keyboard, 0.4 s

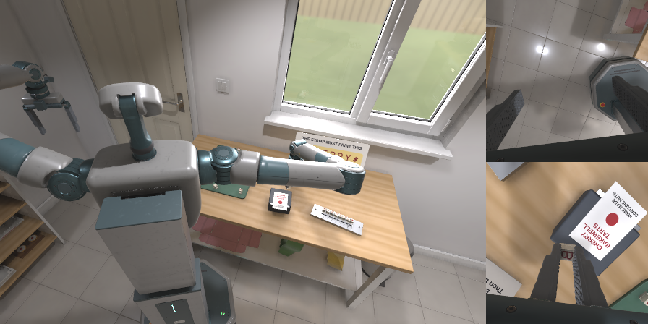R 288 973 891, -1 100 0, -94 -1 -35, 18. L -783 655 893, 0 100 0, 98 0 18, 128. Base. Camera 1112, 3 67 74, 100 -4 0

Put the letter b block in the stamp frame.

R> d84 f5 s46 q12 x18
